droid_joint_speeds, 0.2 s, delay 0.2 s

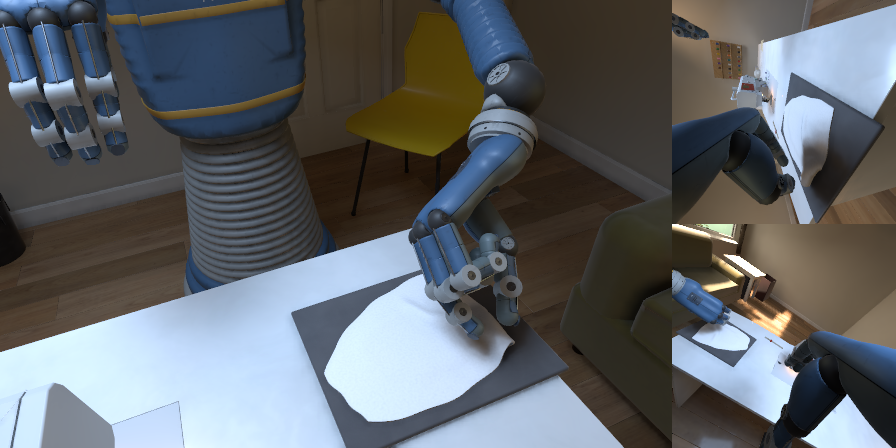R joints 155 -4 2 114 4 -3 0, 690 -228 1062, 0 0 -100, 100 0 0, 154, tips 26 -17 196, 37 167 199, 7 168 200, -22 168 194. L joints 72 22 98 44 -57 -30 -118, 1015 157 828, 77 -3 -64, 3 100 0, 7, tips 27 -51 198, 29 -99 200, 11 -69 118, -18 -64 106. Torso joints 252. Camera 1330 -140 1285, -76 25 -60, 36 93 -7

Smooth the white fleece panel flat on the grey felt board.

[0.00, 0.00, 0.00, 0.00, 0.00, 0.00, 0.00, 0.00, 0.000, 0.000, 0.000, 0.000, 0.000, 0.000, 0.000, 0.000, 0.000, 0.000, 0.000, 0.000, 0.20, 0.13, -0.33, 0.29, -0.14, 0.18, 0.62, 0.91, -0.005, 0.029, 0.000, -0.007, -0.032, 0.000, 0.000, 0.000, 0.000, 0.000, 0.000, 0.000, 0.000]
